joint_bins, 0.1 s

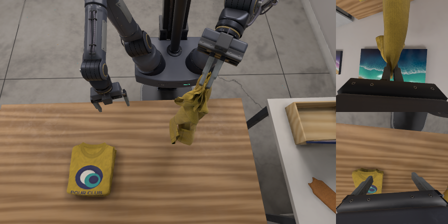R joints 0 -2 -10 108 -13 62 -15, 385 -308 1060, 17 12 -98, -15 98 9, 110. L joints -44 10 3 69 -33 47 17, 499 -11 1443, 83 -44 -34, 47 88 0, 8. Torso joints 509. Base. Camera 750 -150 1892, -36 8 -93, 7 100 6

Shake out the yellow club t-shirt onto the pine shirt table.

129 123 125 130 139 124 109 247 134 126 130 133 142 123 114 15 128 128 128 128
